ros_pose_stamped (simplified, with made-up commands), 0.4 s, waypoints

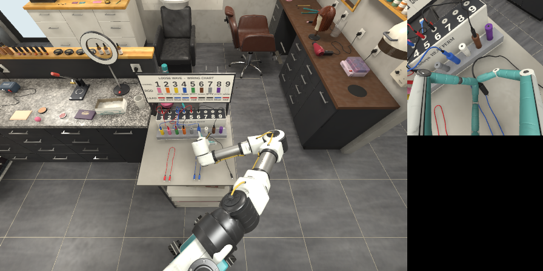R 478 -466 1006, 38 -46 -80, -85 16 -50, 0, tips 0 0 166, 10 5 168, -7 4 166. Base. Head -42 57. Camera 25 -58 2045, 40 -35 -85, -66 -75 0
pose: {position: {x: 0.4779, y: -0.4664, z: 1.0063}, orientation: {x: -0.565, y: 0.763, z: -0.315, w: 0.019}}
gripper: {position: 0.0000}
thumb: {thumb_x: 0.0000, thumb_y: 0.0001, thumb_z: 0.1662}
index: {index_x: 0.0096, index_y: 0.0054, index_z: 0.1680}
middle: {middle_x: -0.0067, middle_y: 0.0044, middle_z: 0.1663}
base: {forward: 0.0000, left: 0.0000, turn_left: 0.000}
head: {pan: -0.725, tilt: 1.003}

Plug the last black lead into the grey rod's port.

pose: {position: {x: 0.5659, y: -0.4768, z: 1.0416}, orientation: {x: -0.516, y: 0.712, z: -0.473, w: 0.052}}
thumb: {thumb_x: 0.0000, thumb_y: 0.0070, thumb_z: 0.1627}
index: {index_x: -0.0003, index_y: -0.0001, index_z: 0.1615}
middle: {middle_x: 0.0013, middle_y: -0.0010, middle_z: 0.1618}
base: {forward: 0.0000, left: 0.0009, turn_left: 0.000}
head: {pan: -0.723, tilt: 1.003}
